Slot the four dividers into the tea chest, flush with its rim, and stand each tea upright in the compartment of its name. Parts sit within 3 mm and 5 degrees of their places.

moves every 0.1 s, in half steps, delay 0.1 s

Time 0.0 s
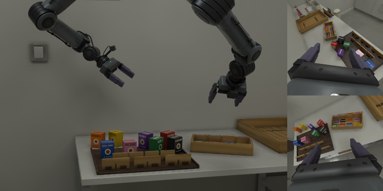C509 R578570638486570570599513507094e548482538 L482560720580556479457529414094e395488678

hold
R498502504498502499500
R496506509497506497491
R485516533494510495500
R471532559487512494463
R458546586481514493500
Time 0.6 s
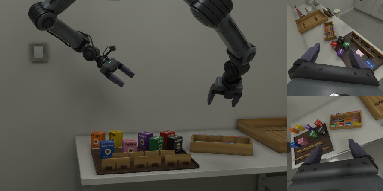C509 R576573643492573568599510501078e547484539 L482560720580556479457529414094e395488678

R449554600477514494460
R449552597477514494472
R455546587477514492481
R469534563484512492500
R483516536492510494500
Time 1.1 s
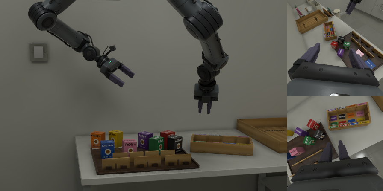C509 R563587670505586551599502486024e544495567 L482560721580556479457530414094e395488678

R494508508495506496500
hold
hold
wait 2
B500498503
B500495509
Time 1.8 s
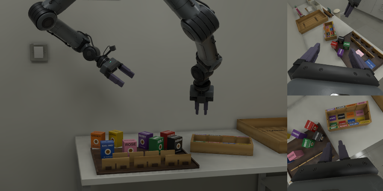C509 R562588671508587549599500483024e544496569 L482560720580556479458529414094e394488677

R500500500 B500492515
B501489520
B501486525
B501483531
B502480537
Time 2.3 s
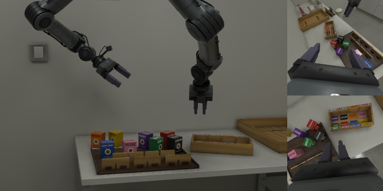C509 R560588673505587550600500491024e550496569 L477560716582556485464529412094e392488665

B502477542
B502475546
B502473551
B503470556
B503467560
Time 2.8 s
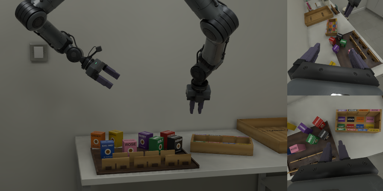C509 R555588676496587550600500508024e564496573 L465560704583556500480529407094e391488638

B504465563
B504464567
B504462571
B504460574
B505458576
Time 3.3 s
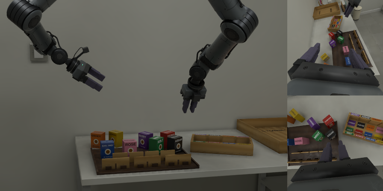C509 R546588680483587547594500534024e582496582 L452560684580556521504529405094e398488600

B505457578
B505456581
B505456583
B505455583
B506455584
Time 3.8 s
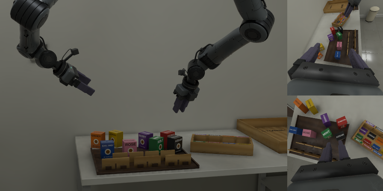C509 R535588680469587540579500561024e599496599 L445560656570556544533529410094e419488559

B506454584
B506454584
B505455584
B505455584
B505455583
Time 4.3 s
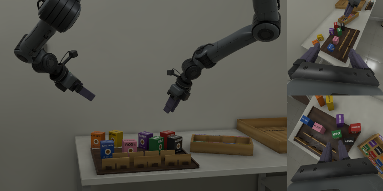C509 R525588678458587528556500583024e611496621 L447560625552556565560529426094e453488525

B505456581
B505458579
B505459576
B505460573
B504461571
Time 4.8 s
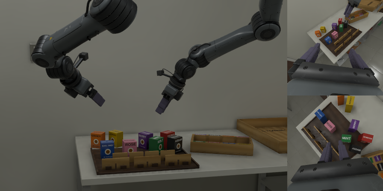C509 R515588672452587514528500596024e615496644 L457560599530556577580529447094e493488506

B504463568
B503466564
B503468559
B503470556
B503472552
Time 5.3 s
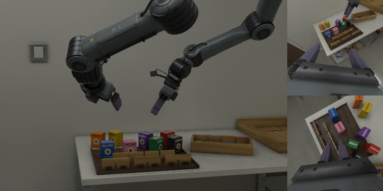C509 R510588666450587503506500600024e614496659 L470560582512556582590529467094e521488499

B502475547
B502477541
B501480536
B501483531
B501486526
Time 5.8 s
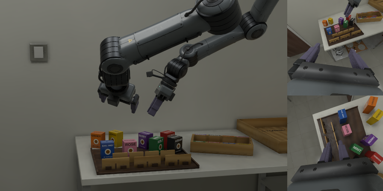C509 R507588661450587494489500599024e611496672 L482560571498556583594529483094e547488499

B501489521
B500492515
B500495509
hold
hold
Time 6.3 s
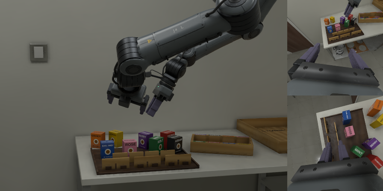C509 R506588659451587491481500598024e608496677 L487560567492556583595529490094e558488500

hold
hold
hold
R500504500 L500504500
R500514500e500514500 L500514500e500514500
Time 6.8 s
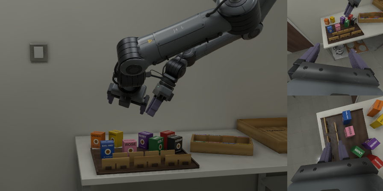C509 R506588659451587491482500598024e608496677 L487560567492556583595529490094e557488500

R500526500e500528500 L500526500e500528500
R500538500e500538500 L500538500e500538500
R500548500e497542497 L500548500e497542501
R501550498e497542497 L500550500e497544501
R501542498e498540499 L500542500e500540500
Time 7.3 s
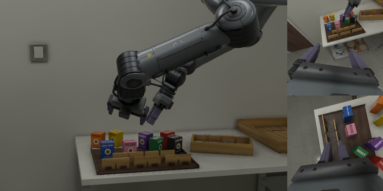C509 R506598659451587491482500598024e608503676 L487570567492556583595529490094e557496500

R499538502e500540500 L500538500e500540500
R499538502e500540500 L500540500e502540501
R500540500e500540500 L500540500e500540500
R501538498e500540500 L500538500e501538498
R500538500e500540500 L501538498e501538498
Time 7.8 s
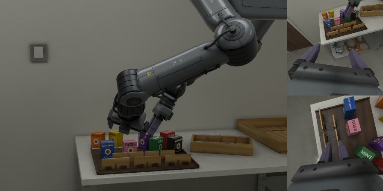C509 R506609659451587491482500598024e608515676 L487582567492556583595529490094e557507500

R500540500e500540500 L501540498e502540501
R500540500e500540500 L500540500e502540501
R500536500e501538503 L500536500e501538498
R500526500e504536506 L500526500e503534497
R500512500e505522504 L500512500e503520499
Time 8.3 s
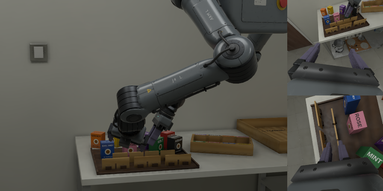C509 R506620659451587491482500598024e608527677 L487592567492556583595529490094e557520500

hold
hold
hold
hold
R485516504500498500500
R471530506
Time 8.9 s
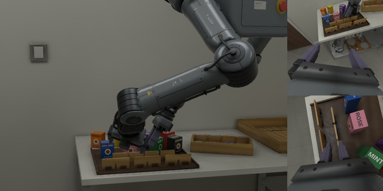C509 R506621659451587490481500598024e607528676 L487593567492556583595529490094e558520500

R472536504499498502500
R483538503499498502491
R495534502
R498526499
R500514500
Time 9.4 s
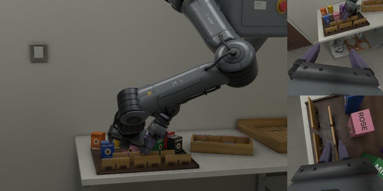C509 R501629660450586489480500598024e600530671 L487593567492556583595529490094e558520500

R500504500
hold
R500500500502500501485
hold
hold
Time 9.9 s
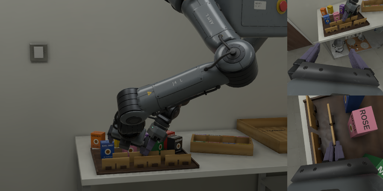C509 R500631660450586490480500598005e599530670 L487593567492556583595529490094e558520500

hold
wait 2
R500476500
R504450502
R513428510498506499500
R527418517498510499500
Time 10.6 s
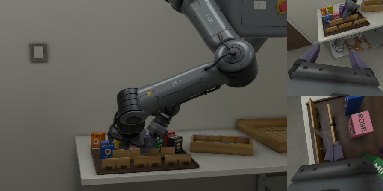C509 R501626660450586490480499598005e602529673 L487593567492556583595529490094e558520500

R550426530500512500500
R569444541500512500500
R581462548500510500500
R587476551500508500500
R588486552498508499500
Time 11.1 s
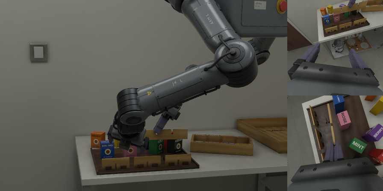C509 R518608670449586496491500600005e627522687 L487593567492556583595529490094e557520500

R589492550498508499500
R589498550500508500500
R591500551500508500500
R591502551500508500500
R590502553500508500500
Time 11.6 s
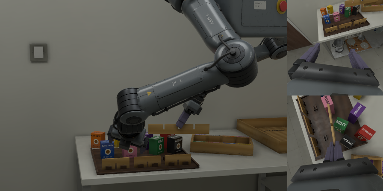C509 R541606683449586499498500600005e646516689 L487593567492556583595529490094e557520500

R588500552500508500500
R590500553500508500500
R591504551500506500500
R591506551500506500500
R588510552500508500500
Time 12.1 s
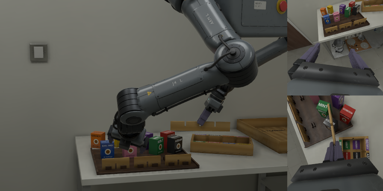C509 R569606698449586503506500600005e669505687 L487593567492556583595529490094e557520500

R588518552500510500500
R582532547500510500500
R569542541500510500500
R544544525500510500500
R519540511500508500500
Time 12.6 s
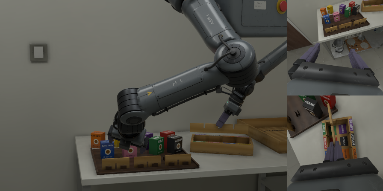C509 R589613710450586507514501599005e676502684 L487593567492556583595529490094e558520500

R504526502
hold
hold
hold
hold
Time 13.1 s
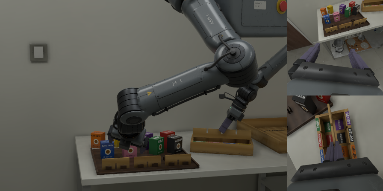C509 R592619711450586508517501598005e675505683 L487593567492556583595529490094e558520500

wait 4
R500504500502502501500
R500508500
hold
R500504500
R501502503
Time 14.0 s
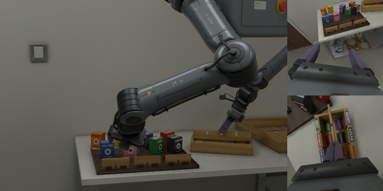C509 R592620711450586509518500598005e674506683 L487593567492556583595529490094e558520500

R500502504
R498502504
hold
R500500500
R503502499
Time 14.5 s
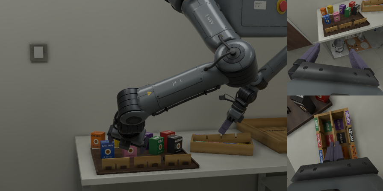C509 R591620712450586509518500598005e674506683 L487593567492556583595529490094e558520500

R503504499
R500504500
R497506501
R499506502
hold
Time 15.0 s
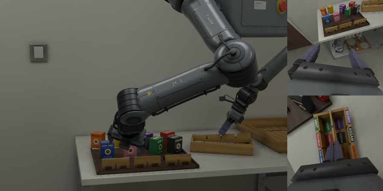C509 R591622711450586509518500598005e673507683 L487593567492556583595529490094e558520500

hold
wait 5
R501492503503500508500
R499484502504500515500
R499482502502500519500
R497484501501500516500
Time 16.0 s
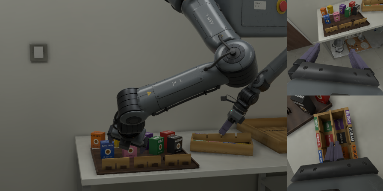C509 R592620711444582511518500598005e676506681 L487593567492556583595529490094e558520500

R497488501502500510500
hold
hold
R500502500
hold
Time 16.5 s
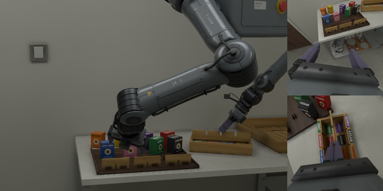C509 R591618712439578511518500598005e677506681 L487593567492556583595529490094e558520500

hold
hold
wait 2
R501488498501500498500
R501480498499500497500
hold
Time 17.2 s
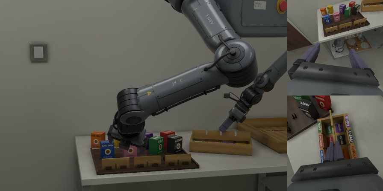C509 R591616711440579511518500598005e678504681 L487593567492556583595529490094e558520500

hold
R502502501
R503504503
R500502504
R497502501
